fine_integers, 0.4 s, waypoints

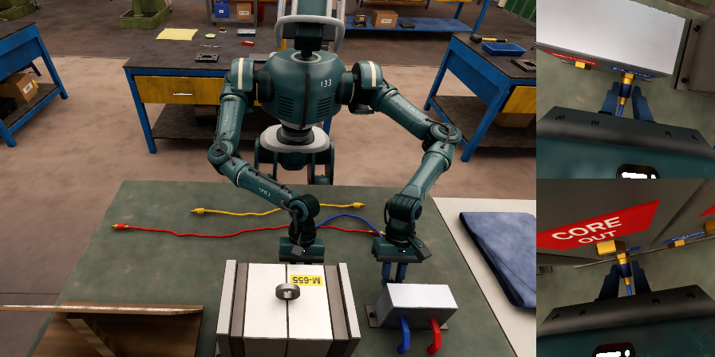R 648 -33 906, 45 -1 -89, -1 -100 1, 23. L 648 208 916, 44 -1 -90, 0 -100 1, 24. Base. Camera 1055 -124 1639, -74 1 -67, -1 100 2
64800,-3283,90617,30439,-163,7291,2290,64798,20823,91585,30504,-26,7015,2374,0,0,0

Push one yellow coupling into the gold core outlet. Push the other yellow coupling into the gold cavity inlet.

64826,-3249,90700,30378,-202,7458,4486,64677,20787,91655,30520,136,6951,4481,-46,-11,2
